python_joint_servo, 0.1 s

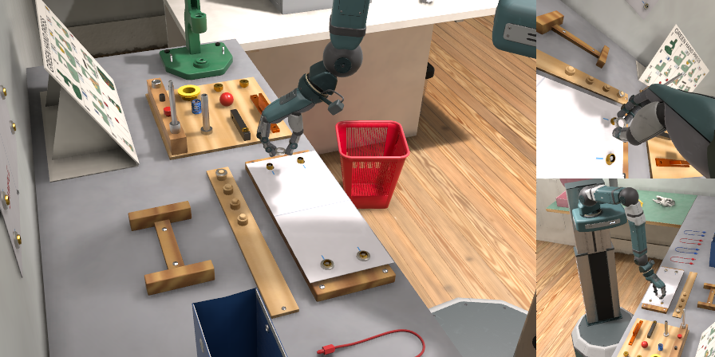R joints -30 70 106 -33 0, 493 269 58, 1 1 -100, 87 50 1, 18, tips 15 30 125, 24 63 125, 6 63 125. Torso joints 873. Base. Camera -135 1216 811, 46 -66 -59, -82 -57 0
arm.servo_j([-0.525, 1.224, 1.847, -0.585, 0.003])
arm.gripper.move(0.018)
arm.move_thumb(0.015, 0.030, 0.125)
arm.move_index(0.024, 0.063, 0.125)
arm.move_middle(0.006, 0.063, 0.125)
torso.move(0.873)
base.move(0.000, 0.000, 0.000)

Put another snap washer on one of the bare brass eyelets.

arm.servo_j([-0.480, 1.219, 1.934, -0.657, 0.002])
arm.gripper.move(0.004)
arm.move_thumb(0.016, 0.036, 0.123)
arm.move_index(0.023, 0.060, 0.125)
arm.move_middle(0.006, 0.061, 0.125)
